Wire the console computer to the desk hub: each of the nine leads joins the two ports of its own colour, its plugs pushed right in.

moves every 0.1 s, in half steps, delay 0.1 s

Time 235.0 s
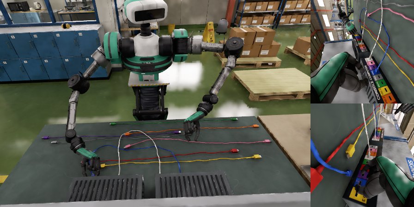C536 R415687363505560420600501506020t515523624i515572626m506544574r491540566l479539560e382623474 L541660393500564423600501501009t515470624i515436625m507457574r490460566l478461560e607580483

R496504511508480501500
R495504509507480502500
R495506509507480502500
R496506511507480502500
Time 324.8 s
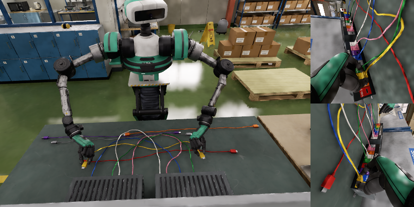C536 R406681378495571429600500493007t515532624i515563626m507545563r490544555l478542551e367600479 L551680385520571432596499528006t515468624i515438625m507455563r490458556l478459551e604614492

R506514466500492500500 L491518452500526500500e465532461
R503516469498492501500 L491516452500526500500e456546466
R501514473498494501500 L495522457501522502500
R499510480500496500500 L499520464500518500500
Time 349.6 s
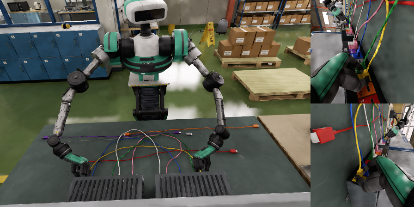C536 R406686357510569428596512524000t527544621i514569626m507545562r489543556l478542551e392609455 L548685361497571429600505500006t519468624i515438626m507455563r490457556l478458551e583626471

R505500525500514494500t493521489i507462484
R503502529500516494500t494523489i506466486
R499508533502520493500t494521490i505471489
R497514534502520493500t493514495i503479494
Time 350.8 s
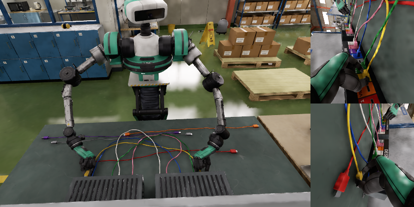C536 R405694371492570429599500488005t520536623i515567626m507545562r489543556l478542551e374610473 L548685361497571429600505500006t519468624i515438626m507455563r490457556l478458551e583626471

Rt504517493i502482495
Rt506520492i503480494
Rt504517494i502484496
R501502502t501505498i501494499
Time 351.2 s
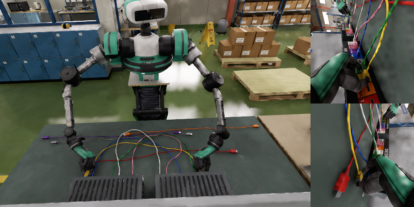C536 R405694371491570429599500488004t520537623i515567626m507545562r489543556l478542551e374610473 L548685361497571429600505500006t519468624i515438626m507455563r490457556l478458551e583626471

R501500502500500500500t499499500i500501500
Rt499498500
R500500503498500501500t500498500i500501499
R502498509496502501500t500497500i500501499
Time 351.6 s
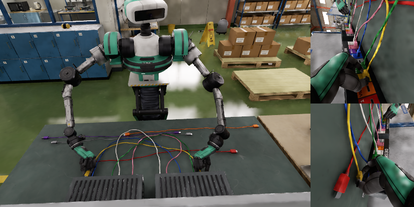C536 R405694371491570429599500488007t519535623i514569626m507545562r489543556l478542551e374610473 L548685361497571429600505500006t519468624i515438626m507455563r490457556l478458551e583626471

R506496513493506501500t500496500i500504500
R509496516490506501500t500496500
R509498516490506501500t499496501i501500500m500499504r500499502l500499501
R507500515491506502500t498496501m500498507r501497503l501497503
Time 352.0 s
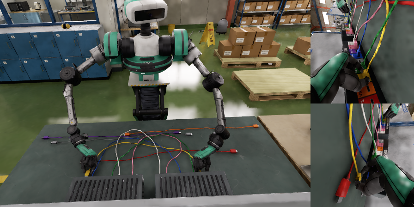C536 R406694374488566426599500484013t519531623i514572626m507545562r489543556l478542551e372611477 L548685361497571429600505500006t519468624i515438626m507455563r490457556l478458551e583626471

R506502513491506502500t497496501i500497500m500498507r500499505l501498505
R506502513493506501500i500498500m499500506r500499503 Lt504484495
R505502512493504501500t498498500m500500502r500499506l500500502
R503502510493504501500i500499499m500500502r500499505l500501503
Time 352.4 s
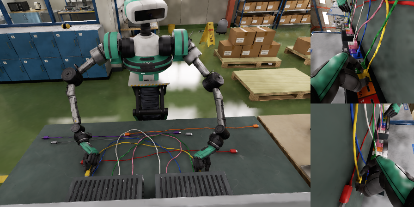C536 R407694377484561423598500479015t516527624i515570626m506543571r490541561l479539555e371615483 L548685361497571429600505500006t519468624i515438626m507455563r490457556l478458551e583626471

R506504510493504501500t499499500m500500502l500500503
Ri500499500r500500502
Rm500500502l500500502
R500498500500500500500m500500502l501500501
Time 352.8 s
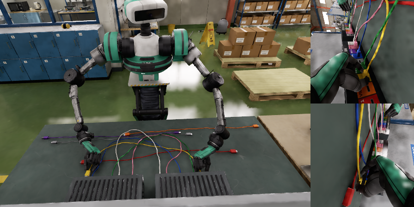C536 R408695378482558421597500477015t515526624i515569625m506543572r490540566l478539558e371619487 L548685361497571429600505500006t519468624i515438626m507455563r490457556l478458551e583626471

Rl501500501
Rt500502500i500496500
R500500500500496500500t500508500i500494500
R498502501500490500500t499504500i500494500
R498504501500488500500t499504500i500494500
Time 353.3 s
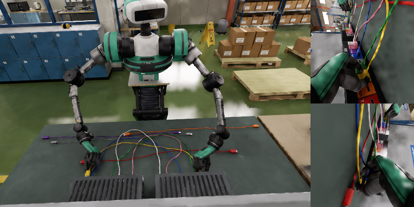C536 R408695378483558420598500479009t515530624i515564626m506543574r490540566l479539559e371619487 L548685361497571429600505500006t519468624i515438626m507455563r490457556l478458551e583626471

R497504503500488500500t500504500i501495500
hold
R498500501t501502500i501496499
R500500500t501506498i502489497m500500498r500500499l500500499
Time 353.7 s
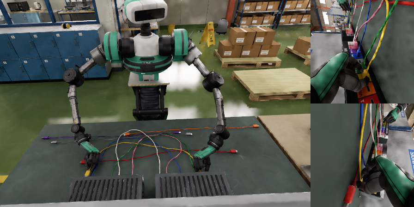C536 R408695378489558420599500486002t515534624i516560626m506543574r490540566l479539559e371618486 L548685361497571429600505500006t519468624i515438626m507455563r490457556l478458551e583626471

R500500497t501512496i502484495m500500497r500500497l500500497
R499502496m500500497
R500500494t500506498i501493497m500500497r500500497l501500497
Rt500504499i501495498m500500497r500500497l501501498
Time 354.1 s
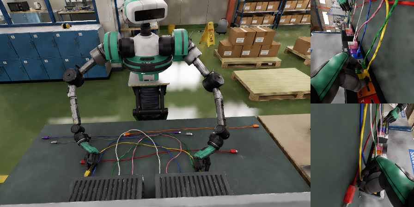C536 R408695378489558420599500486000t515536624i516555625m507543571r490540563l479539556e371618485 L548685361497571429600505500006t519468624i515438626m507455563r490457556l478458551e583626471

Ri501496499m500500497l500501498
Rt500502499i501497499m500500497r500501498
Rt500502500i500498500m500501499
Rt500503499i500497499m500500501r500501500l500500501
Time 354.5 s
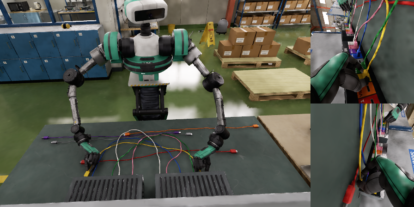C536 R408695377489558420599500486000t515535624i517554625m507543567r490540560l479540554e372618485 L548685361497571429600505500006t519468624i515438626m507455563r490457556l478458551e583626471

Rt501506498i501494498m500501500r500501500l501500500
Rt500507498i501493498m500500498r500501498l500500499
Rl500501498
R500498500m500500497r499501498
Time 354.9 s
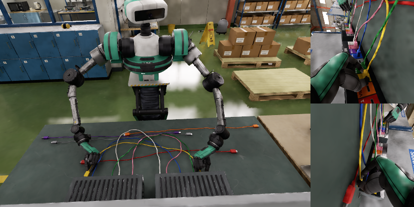C536 R408695377489558420599500486000t515536624i516554625m507544566r490542559l478541554e372618485 L548685361497571429600505500006t519468624i515438626m507455563r490457556l478458551e583626471

R499486498t501507498r499501498l500501498
R500472494500498500500
R501466483500492500500
R501468473500486500500
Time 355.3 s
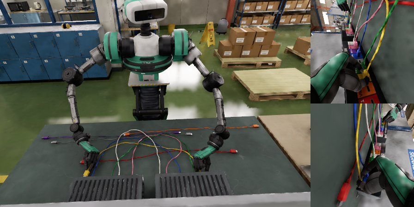C536 R408692376490558420599500487000t515535624i516553625m507544564r490542557l478542552e371616485 L548685361497571429600505500006t519468624i515438626m507455563r490457556l478458551e583626471

R500472469500488500500
R501480470500492500500
R501488483
hold
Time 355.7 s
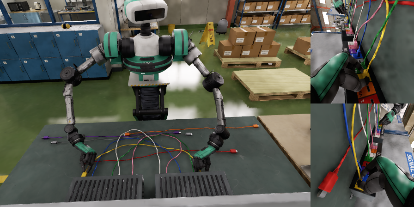C536 R408686370496558419600500495000t515535624i516553625m507544564r490542557l478542552e372612478 L548685361497571429600505500006t519468624i515438626m507455563r490457556l478458551e583626471

hold
hold
R500504494497498500500
R501506489497496500500
R503504487
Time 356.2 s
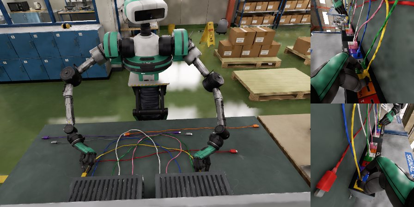C536 R408687370496558419600500495000t515535624i516553625m507544564r490542557l478542552e372613478 L548685361497571429600505500006t519468624i515438626m507455563r490457556l478458551e583626471

R501500489
R499500493
R500498494
R500498494
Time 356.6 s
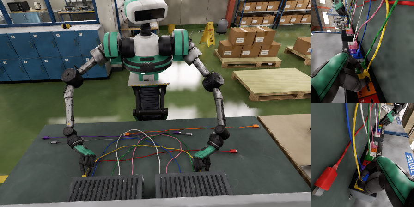C536 R408687367497557418600500497000t515535624i516553625m507544564r490542557l478542552e374614476 L548685361497571429600505500006t519468624i515438626m507455563r490457556l478458551e583626471

R500498494498500501500
R500498494
hold
R499498496t500508498i501493497m500501499
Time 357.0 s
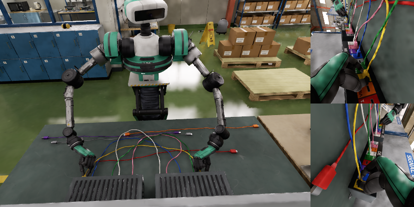C536 R408687366497557418600501497000t515535624i516553625m507544564r490542557l478542552e375614475 L548685361497571429600505500006t519468624i515438626m507455563r490457556l478458551e583626471

Rt501510497i502491496r500501499
Rt501512497i502489496
Rt501514495i502488495m500500499l500500499
Rt501517494i502484493
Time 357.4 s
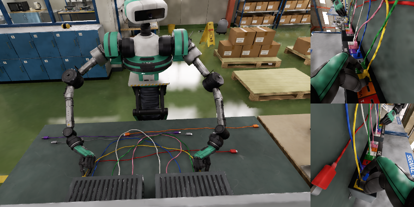C536 R408687366497557418600501497000t515536624i517553625m507545563r490543556l478542551e375614475 L548685361497571429600505500006t519468624i515438626m507455563r490457556l478458551e583626471

R499498496t502521492i504481491
R498498491i504481491
R498498488
R498496486
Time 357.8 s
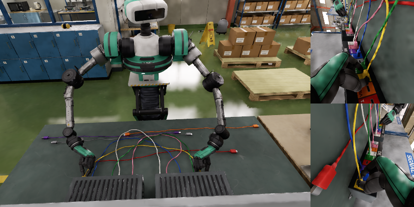C536 R408687366497557418600500497000t515536624i517552625m507545563r490543556l478542551e375614475 L548685361497571429600505500006t519468624i515438626m507455563r490457556l478458551e583626471

R496498483
R496498480
R495496478
R494496477
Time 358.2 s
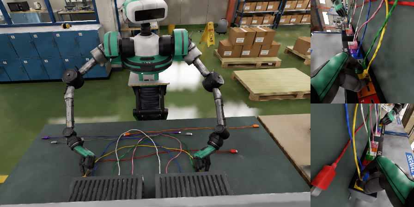C536 R409687366497558418600500497000t516535624i517552624m507545563r490543556l478542551e376615474 L548685361497570429600505500006t519468624i515438626m507455563r490457556l478458551e583626471

R494496474
R492496472
hold
hold
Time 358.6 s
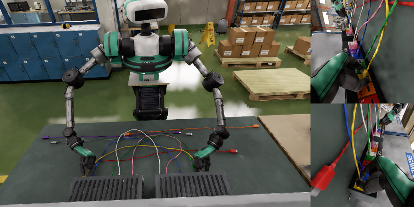C536 R409687366498558418600500497000t517535624i517552624m507545563r490543556l478542551e376615474 L548685361497570429600505500006t519468624i515438626m507455563r490457556l478458551e583626471

R493498480
R494498487
R498498494t500520492i503483492
R499500498
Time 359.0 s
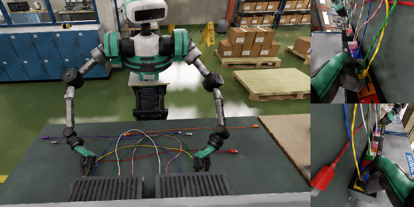C536 R409687366497557418600500497000t517535624i517552624m507545563r490543556l478542551e375614475 L548685361497570429600505500006t519468624i515438626m507455563r490457556l478458551e583626471

R500500503
R502498506
R502498506500500506500t500516494i500486494
R501500507499500508500t500510497i499492497r500500499
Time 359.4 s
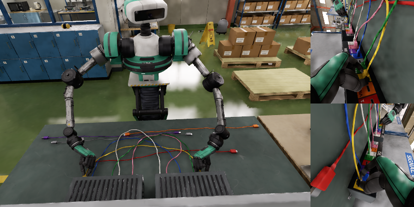C536 R409687367496557418600502496000t515536624i518552625m507545563r490543556l478542551e374614475 L548685361497571429600505500006t519468624i515438626m507455563r490457556l478458551e583626471

R501498504501498507500t501508498i500494498
Ri501493498
R498498501500500500500
R500500503
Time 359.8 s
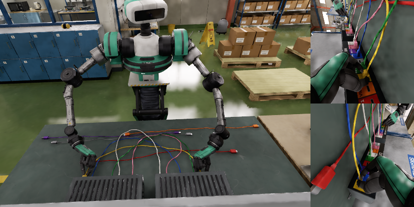C536 R409687367495557418600505497000t515536624i516553625m507545563r490543556l478542551e374613475 L548685361497571429600505500006t519468624i515438626m507455563r490457556l478458551e583626471

hold
Lt503484495
hold
R498500501498496501500
R497500503498488501500
R496500501498486501500
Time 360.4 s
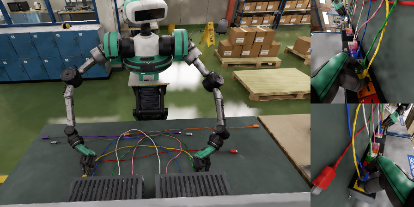C536 R409687367495557418600505498000t515536624i516553625m507545563r490543555l478542551e374613476 L548685361497571429600505500006t519468624i515438626m507455563r490457556l478458551e583626471

R499500498500492500500
R499500496
R500498494
R500498494500500503500
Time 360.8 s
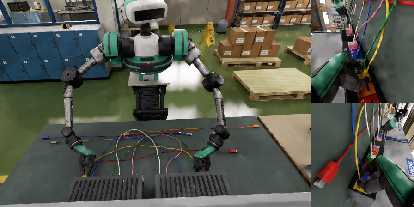C536 R408688367501556417600505504000t515536624i516553625m507545563r490543555l478542551e375613475 L548685361497571429600505500006t519468624i515438626m507455563r490457556l478458551e583626471

R502498496499500508500
R500496494500500503500
R496498495499500490500t501510497i501491497
R496500495500500484500t501512496i502489496
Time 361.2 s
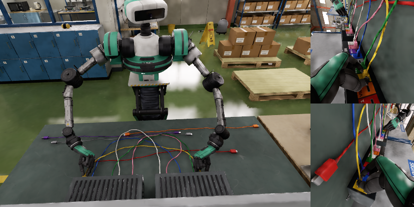C536 R408687366499556417600508505000t515536624i516553625m507545563r490543555l478542551e375613474 L548685361497571429600505500006t519468624i515438626m507455563r490457556l478458551e583626471

R499502496t501514495i502487495
R502500496498500504500t502516494i503486494
R503498495499500517500t502518494i503484493
R503498495500500516500t502520493i503483492
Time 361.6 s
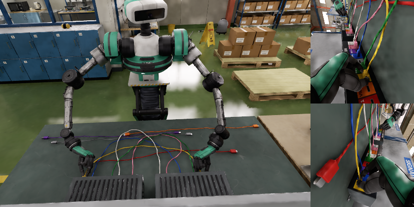C536 R408687366502556417600503505000t515536624i517552625m507545563r490543555l478542551e376615474 L548685361497571429600505500006t519468624i515438626m507455563r490457556l478458551e583626471

R500498494500502503500i501483492
R498498494499500496500
R498496494
hold
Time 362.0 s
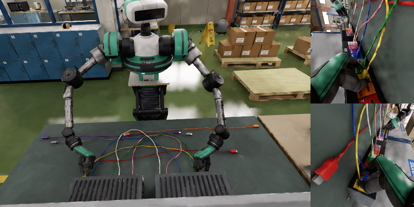C536 R408687366500556417600508505000t516536624i518552625m507545563r490543555l478542551e376613473 L548685361497571429600505500006t519468624i515438626m507455563r490457556l478458551e583626471

hold
R501498492
R499496490t502521492i502482491
R500496487
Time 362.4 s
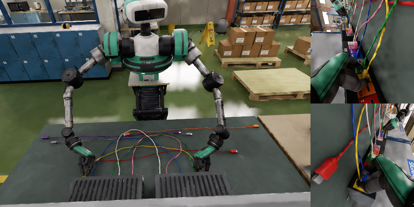C536 R408687366500556417600508505000t516536624i518552625m507545563r490543555l478542551e376613473 L548685361497571429600505500006t519468624i515438626m507455563r490457556l478458551e583626471

R500496484500502500500
R497496481t502521492i503482492
R495496481
R493494480
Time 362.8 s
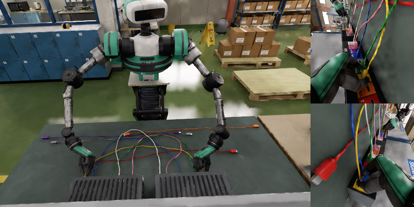C536 R408687366500557418600507505000t516536624i517552625m507545563r490543555l478542551e376613473 L548685361497570429600505500006t519468624i515438626m507455563r490457556l478458551e583626471

R494494477
R492494475
R494494474
R492494472
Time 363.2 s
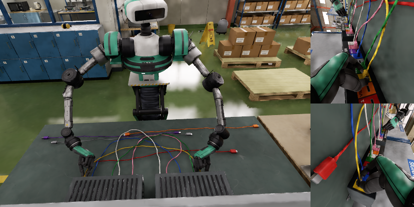C536 R408687366500557418600507505000t516536624i518551625m507545563r490543555l478542551e376613472 L548685361497570429600505500006t519468624i515438626m507455563r490457556l478458551e583626471

hold
hold
R494496471
R497496471
R497496471
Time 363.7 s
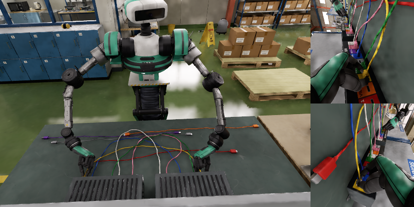C536 R409687365500557418600507505000t516535625i518551625m507545563r490543555l478542551e376613472 L548685361497570429600505500006t519468624i515438626m507455563r490457556l478458551e583626471

R495498473
R493498480
R490496482
R490494482
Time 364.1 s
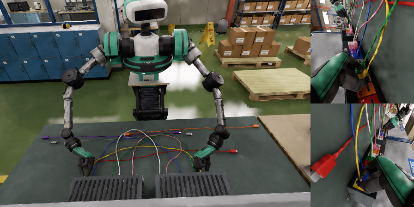C536 R408687364500557418600507505000t516536624i518552625m507545563r490543555l478542551e377614471 L548685361497570429600505500006t519468624i515437626m507455563r490457556l478458551e583626471

R490492482
R490490482
R493490482
R496490483
R497492484
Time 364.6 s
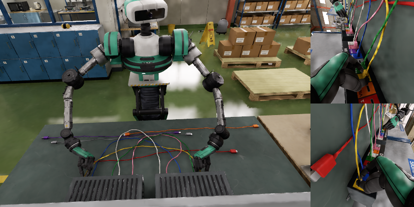C536 R408687364500557418600507505000t516536625i518552625m507545563r490543555l478542551e377613471 L548685361497570429600505500006t519468624i515438626m507455563r490457556l478458551e583626471

R496494483
R494494484
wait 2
R496496493t501519493i502484493m500500501r500500501l501500501 Lt502492498i501509498
R498498501t500508497i500496498m500499505r500500503l501500503 Lt500499500i500500501
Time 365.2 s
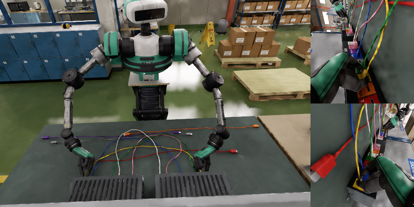C536 R408687364500557418600507505000t516536624i518552625m507545563r490543556l478542551e377613471 L548685361497570429600505500006t519468624i515438626m507455563r490457556l478458551e583626471

Rt499496499i498509500m500498508r500498507l501498506 Lt500501500i500499500
R500498500t499492500i498513500m500500506r500497508 Lt500502500i500499499
Rt499491500i498514500m500500503r500498506 Lt500502500i500498499
R500500503t500494501m500500502r500499503l500500502 L500498503t501502500
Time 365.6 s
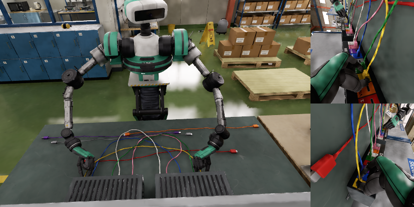C536 R408687364499556417600507504007t515531624i516561625m507544570r490540563l478540556e376613472 L548685361497571429600505500009t518470624i515436626m507455562r490457556l478458551e583626471

R499496514506502495500t500498500i500503500m499500502r500500502l500500502 L498488523500500494500i500497500
R499486530509504489500m499500502 L498474544501498492500
R500460547509504489500t500501500i500499501m500500502 L496450561499496493500
R498442559506506492500l501500501 L497436568499492498500t499500500m500501503r500502502l500501502
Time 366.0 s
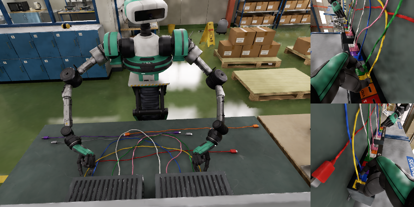C536 R408684370500561420600502502013t515527624i515567625m506544573r490540566l478540558e371609477 L548680369501571430600500502012t519472624i515433625m507455562r490457556l478458551e593621479

R483446561505514496500i500499500 L496450564500482500500t497500500m500501506r500501504l500501503
R471464558503522497500m500500501 L492478556500472500500i500501500m500500507r500503505l501502505
R463482546503528497500l500499501 L486494546500470503500t497500500m500500507r500501506l501501503
R461496535503528497500 L484500540500472503500l501502504
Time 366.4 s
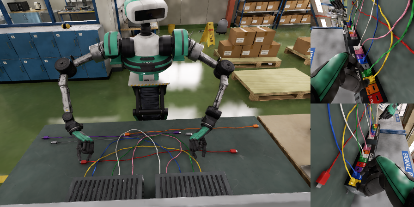C536 R403675382490563423599499487012t515528624i515566625m507544574r490540566l479539559e363600489 L547674382514571431598500519012t516472624i515433626m507456570r490460561l478460555e603613488

R463502528502528499500 L488504536501474502500m499501503r500499503e498532538
R468504527502526499500 L494504531500474500500m499500502r500500502l500501503e491546542
R469504526502526499500 L496504529500474500500m500500502r500500502
R471504524502524499500 L496502527498474501500r500500502
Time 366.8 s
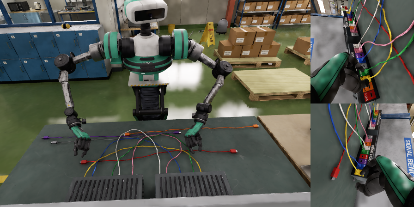C536 R395676388476564427594498467012t515528624i515566625m507544574r490540566l479539560e360599497 L546675389526571435593500538011t515472624i515434625m506457573r490460565l478461559e602620496

R470502523500524500500 L498502525499474498500
R470502523500522500500e498516538 L496504527499476498500
R468504524502524499500e499518540 L495504528500476500500
R462504529502530499500e500512537 L493504535500470500500
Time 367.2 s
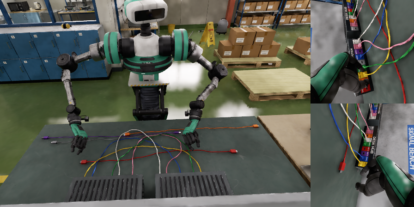C536 R388677394464565433587498451012t515528624i515566625m507544574r490540566l479539560e359602505 L546676395538571441584501554011t515472624i515434625m507457574r490460566l478461559e598628503

R455504533502534499500e500506537 L492506540499464498500
R453504534502536499500e500504534 L493506542499464498500
R451504535502538499500e499500530 L492506540500464497500
R451506535502538499500e499500527 L491506542502464499500e458540522
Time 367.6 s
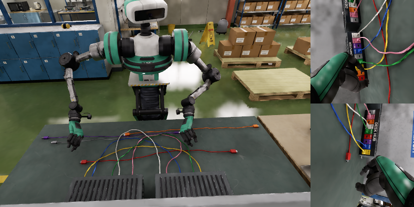C536 R379678401451566443574498433012t515528624i515566625m507544574r490540566l479539560e359602511 L545677403550571450570501572011t515472624i515434625m507457574r490460566l478461559e592635509

R453506534502536499500e501500523 L492506540500462500500e457536520
R453504534503536500500e502504524 L492506540500462500500
R453504534503536500500e504508523 L492508543500464497500
R453506534503536497500 L493506542500464497500
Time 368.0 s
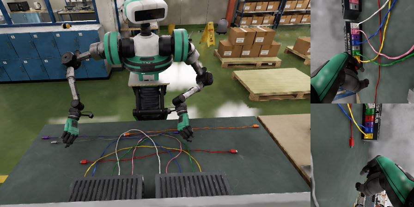C536 R368679409438568460553498415012t515528624i515566625m507544574r490540566l479539560e359602516 L544678413562571467547501588011t515472624i515434625m507457574r490460566l478461559e583643513

R451506535503536497500 L493508542500464500500
R448510538503536500500 L493512545500464500500
R445514541503536500500 L493516548500464500500
R439522543502536499500 L493522550502464499500
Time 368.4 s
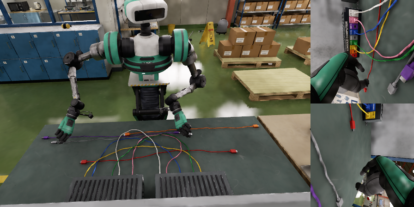C536 R356681418431570481526499403012t515528624i515566625m507544574r490540566l479539560e361606523 L543681424569571486518501598011t515472624i515434625m507457574r490460566l478461559e570650519

R439526543502534499500e509518516 L493524550502466499500
R449522535502528499500 L495522544499472498500
R465514524503520500500 L497516531499480498500
R483508514 L499508514
